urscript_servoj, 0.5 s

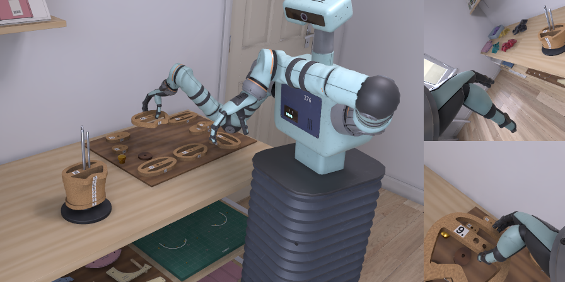R joints 5 31 39 125 60 -132 102, 350 -544 950, 25 7 -97, 28 -96 0, 54, tips 13 5 105, 18 72 105, 4 70 105. L joints 116 69 -79 126 113 -99 116, 431 118 1155, 0 0 -100, -100 0 0, 81, tips 13 10 103, 18 -89 104, 3 -90 105. Torso joints 257. Base. Camera 1075 1058 1668, -48 -77 -42, -86 51 6
servoj([0.0797, 0.5389, 0.6753, 2.1900, 1.0411, -2.3107, 1.7733]) # right
rq_move(85) # right
set_thumb([0.013, 0.005, 0.105]) # right
set_index([0.018, 0.072, 0.105]) # right
set_middle([0.004, 0.070, 0.105]) # right
servoj([2.0328, 1.1986, -1.3767, 2.2064, 1.9672, -1.7228, 2.0164]) # left
rq_move(0) # left
set_thumb([0.013, 0.010, 0.103]) # left
set_index([0.018, -0.089, 0.104]) # left
set_middle([0.003, -0.090, 0.105]) # left
set_torso([0.257])
set_base([0.000, 0.000, 0.0000])

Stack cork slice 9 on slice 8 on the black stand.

servoj([0.5529, 0.4138, 0.5468, 2.1103, 1.0972, -2.8645, 2.0467]) # right
rq_move(132) # right
set_thumb([0.014, 0.024, 0.103]) # right
set_index([0.018, 0.062, 0.105]) # right
set_middle([0.004, 0.061, 0.103]) # right
servoj([2.0338, 1.2005, -1.3760, 2.2091, 1.9684, -1.7227, 2.0174]) # left
set_base([0.000, 0.000, -0.0001])
